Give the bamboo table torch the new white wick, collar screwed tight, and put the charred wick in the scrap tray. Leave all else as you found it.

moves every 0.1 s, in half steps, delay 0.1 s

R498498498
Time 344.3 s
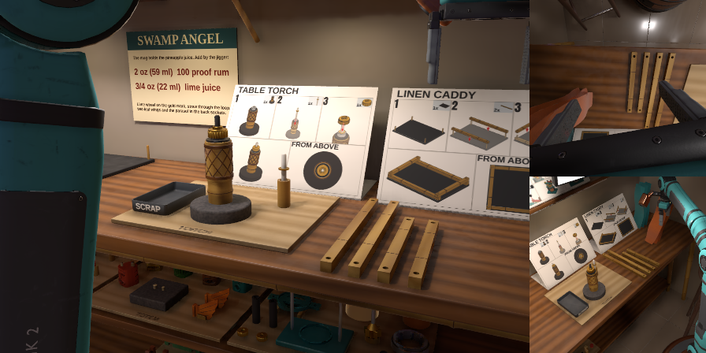C515 R573512417500600500402500517110

E490508
E465529
E431558
E399584
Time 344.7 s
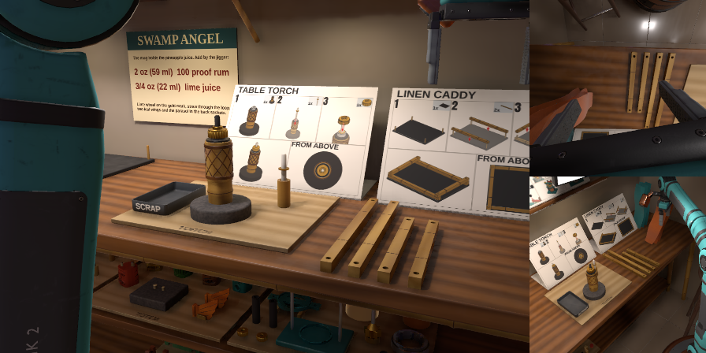C515 R573512417500600500402500517110

E379601
E377602
E393589
E426562
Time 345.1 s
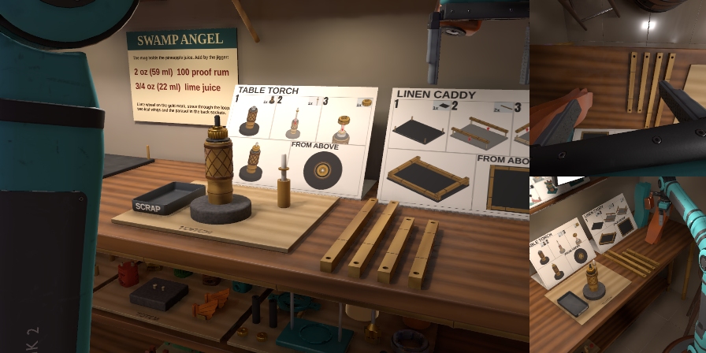C515 R573512417500600500402500517110

hold
hold
hold
hold
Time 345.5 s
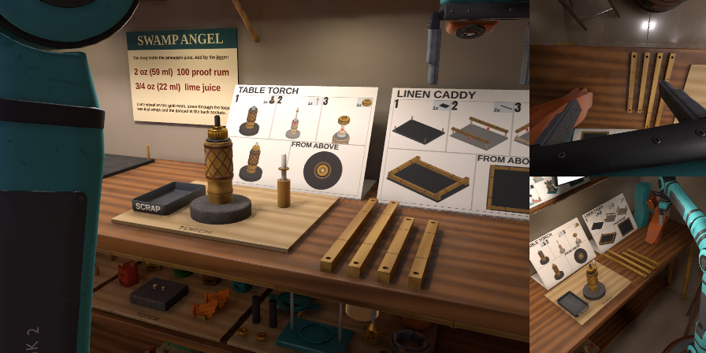C515 R573512417500600500402500517110

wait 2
R494496501500500500460
R480498512500502500460
R460502529500506500460
R434506550500520500477
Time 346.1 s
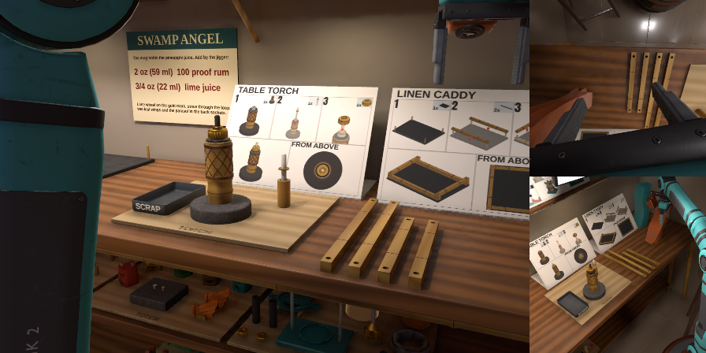C515 R572512417500600500402500518081

R411508570500538500500
R393510583502558500500
R385512592502574499500
R381514595502582499500
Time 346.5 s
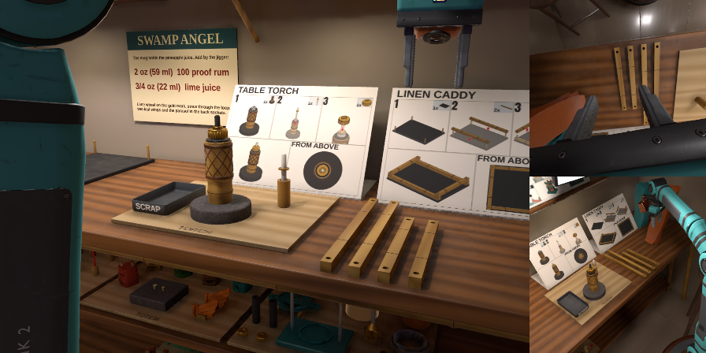C515 R558514429500600500407500537058

R380514597500586500500
R379516598500586500500
R378516598501586501500
R379514598502586501500
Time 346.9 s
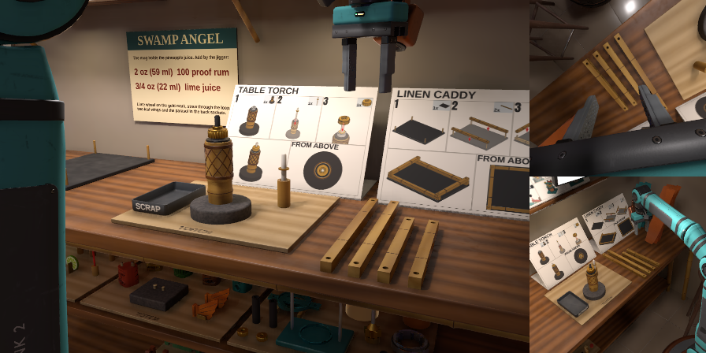C515 R538517446501600499438501578058

R380514596502586501500
R380516596502586501500
R379516597502584501500
R379516598502584500500
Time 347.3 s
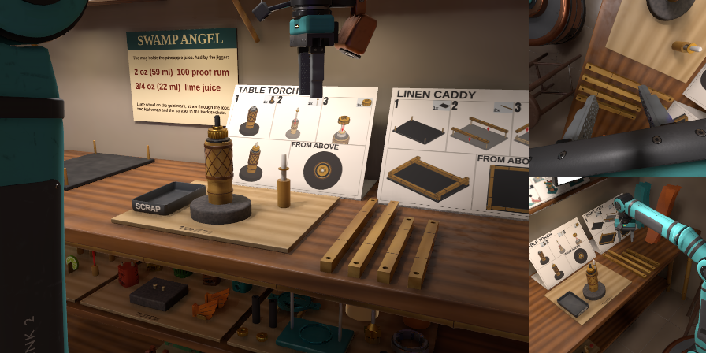C515 R516520464501600500486501599058

R379518599502584502500
R379518597500584502500
R382520594500580502500
R388520591501566502500
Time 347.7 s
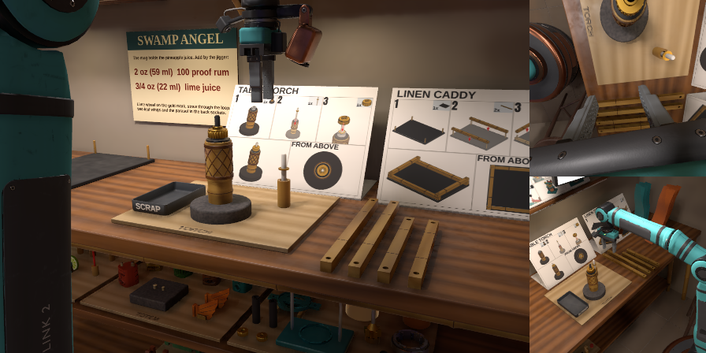C515 R495524481501600500537500593058

R399520581501548502500
R421518565501528502500
R444516545
R470510524501504502500
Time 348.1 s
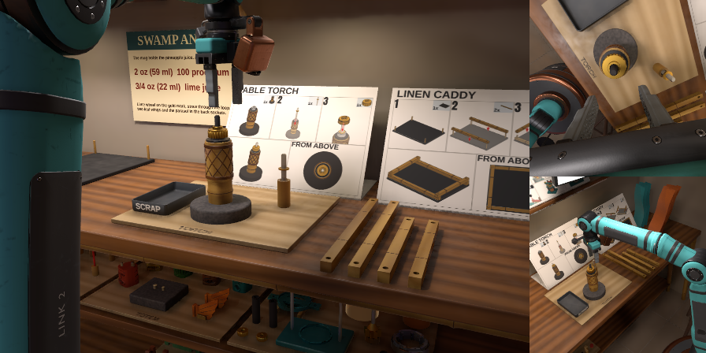C515 R477528496501600500566500575058

R487502509
hold
hold
hold
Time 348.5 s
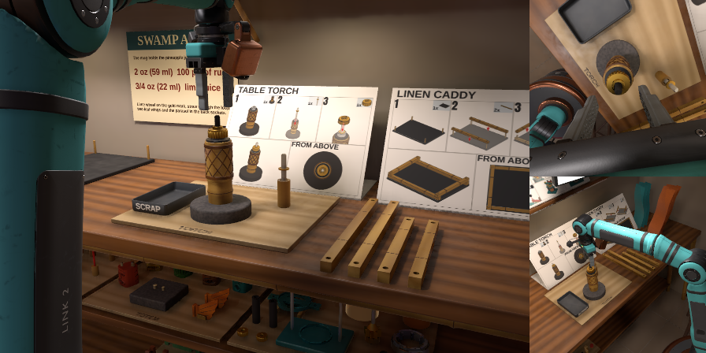C515 R473529500500600500567500574058

hold
R500496497
hold
R499496496
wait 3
R501508499500516500500
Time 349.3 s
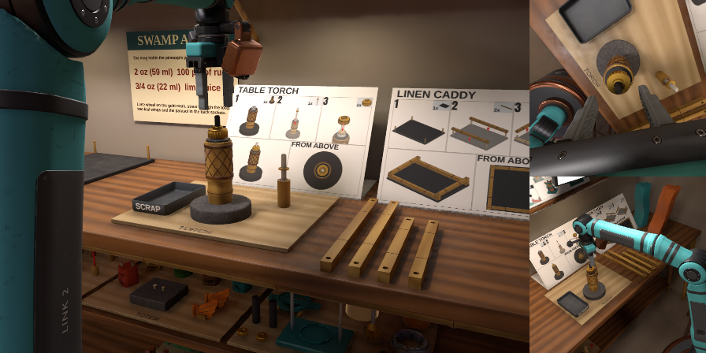C515 R473529499500600500567500574058

R501520499500534500500
R501536499500558500500
R500546497500572500500
R500550497500582500500
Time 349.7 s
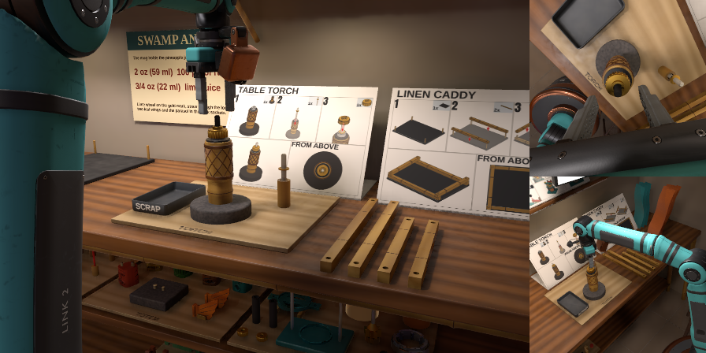C515 R473532500500600500579500561058

R499550497500580500500
R500540500500568500500
R501530498500550500500
R500514498500528500500
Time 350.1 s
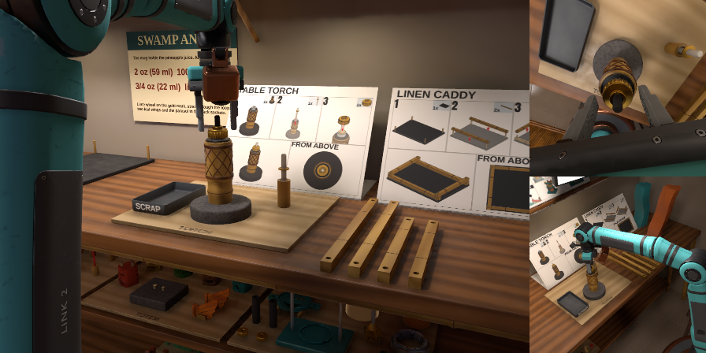C515 R473542500500600500599500517058

hold
R500500498
hold
hold
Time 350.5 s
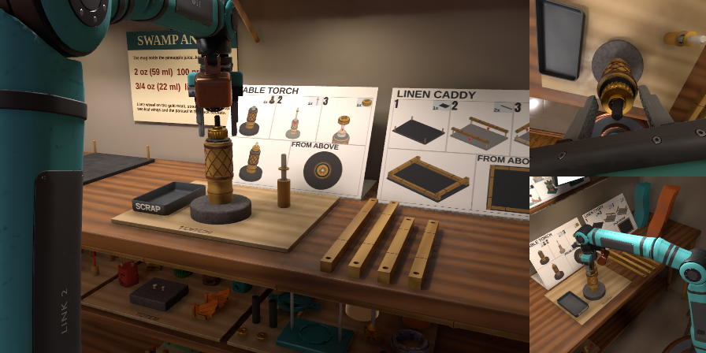C515 R473544499500600500600500505058

R498498498500500500460
R498496498500500500460
R498496498500500500460
R500496498500500500490
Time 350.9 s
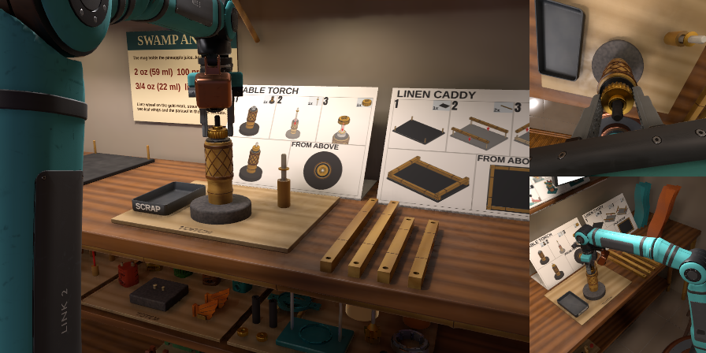C515 R473544500500600500600500505041

R500496498500492500490
R500498498500456500490
R500498498500412500500
R500500498500382500500
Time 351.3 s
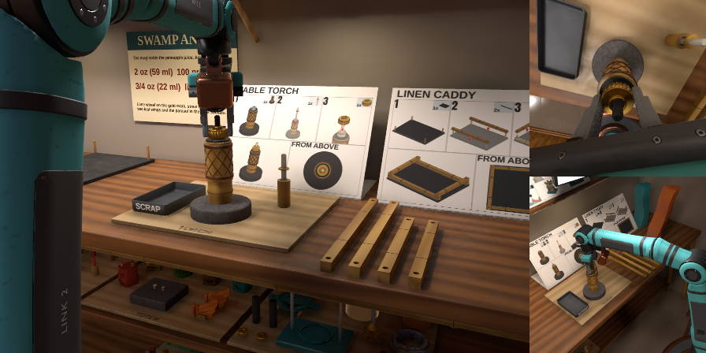C515 R473544500500600500599500513041

R501500498500372500500
R501498498500370500500
R500498497500370500500
R499498498500370500500
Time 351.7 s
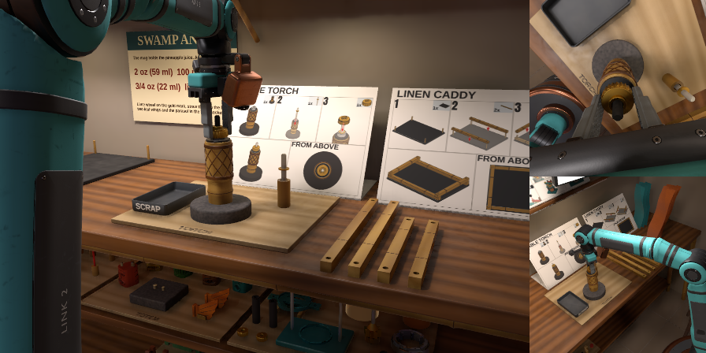C515 R473544500500600500563500577041

R499496498500370500500
R499496498500370500500
R500496498500370500500
R500496498500370500500
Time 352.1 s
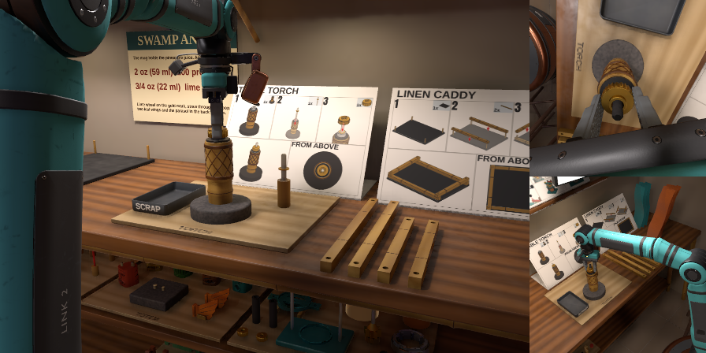C515 R473544500500600500488500599041

R501496498500370500500
R499496497500370500500
R500496497500370500500
R500496497500370500500
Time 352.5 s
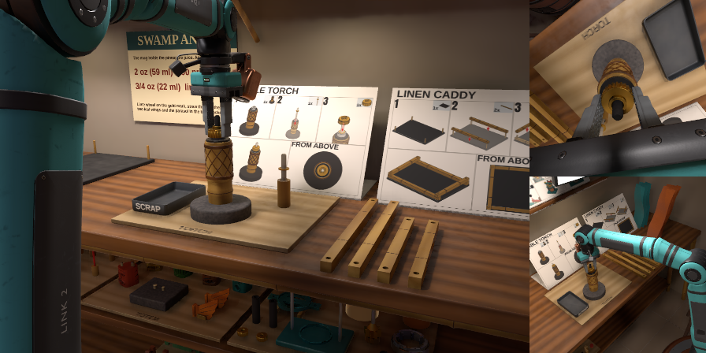C515 R473544500500600500420500559041

R501496497500370500500
R500496498498370500500
R500496498498370500500
R500496498500370500500
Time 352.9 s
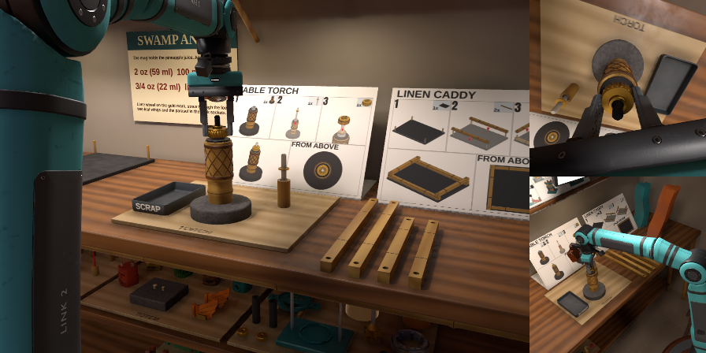C515 R473544500500600500402500483041

R501496498500370500500
R501496498500370500500
R500496497500370500500
R501496497500370500500
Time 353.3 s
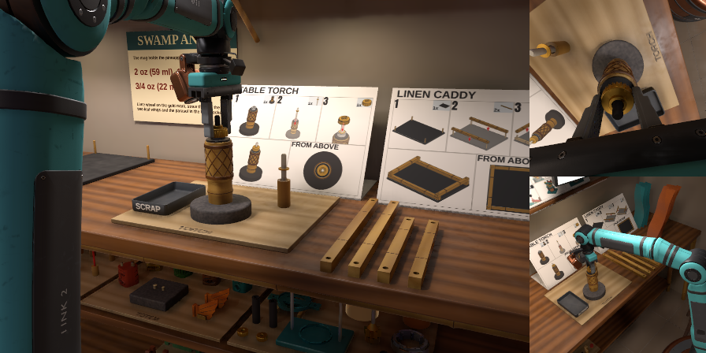C515 R473543500500600500445500417041

R501496497500370500500
R502496498498370500500
R500496498498370500500
R500496498498370500500
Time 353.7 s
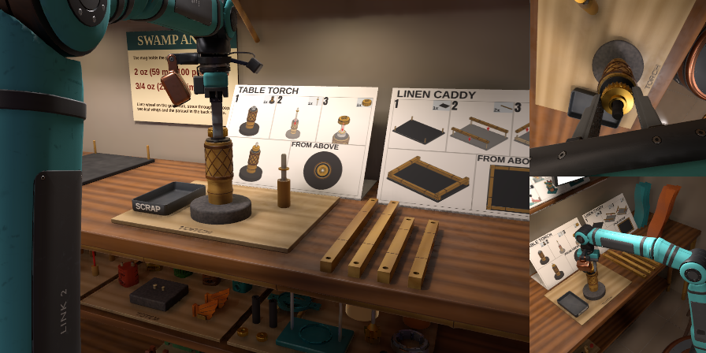C515 R473543500500600500522500403041

R501496498498370499500
R501496498498390499500
R501496499500432500500
hold
